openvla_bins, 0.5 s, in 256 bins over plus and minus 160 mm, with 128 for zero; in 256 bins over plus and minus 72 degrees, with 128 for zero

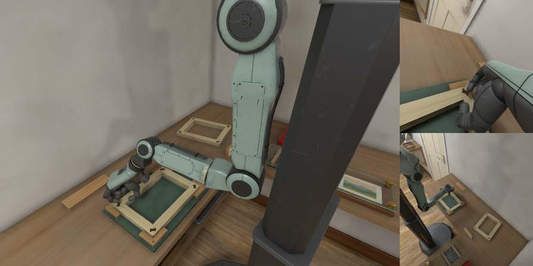R -293 266 833, 1 86 51, -99 6 -8, 18, tips 22 32 128, 22 85 134, 7 52 90, -13 48 79. Base. Camera 720, 1 -84 -54

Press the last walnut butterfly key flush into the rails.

130 110 119 128 128 128 63 127 120 130 127 135 129 128 128 128 128 128 128 128 128 128
